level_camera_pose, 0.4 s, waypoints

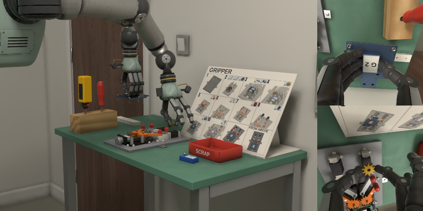R 55 344 1678, 12 98 -18, 58 -22 -78, 22, tips 0 -24 145, 23 79 144, 0 16 146, -23 79 144. L -120 262 1902, -1 100 -1, -61 0 80, 29, tips 0 25 145, 23 -21 147, 0 -22 146, -23 -22 147. Base. Camera 414, 0 17 99, 100 0 0
R514586670512598482558478422022t500500500i500500500m500500500r500500500 L470565726499600499439500580029t500500500i500500500m500500500r500500500 B500500500

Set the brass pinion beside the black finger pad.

R514587669512598483558480421007t500508498m500488496 L470565726500600499439500580014t500483494i500509497m500508498r500508498
